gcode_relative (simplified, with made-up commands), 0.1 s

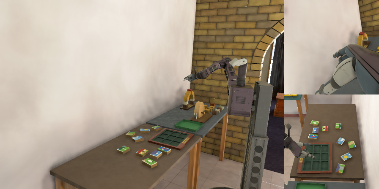R 512 -295 475, 88 8 -47, 11 -99 3, 61, tips 13 -11 103, 13 89 104, 5 36 62, -9 34 56, -18 33 50. Base. Camera 229 1848 767, 31 -93 -21, -95 -32 3

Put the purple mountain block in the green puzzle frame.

M100 (base) 8.8 16.7 -0.6
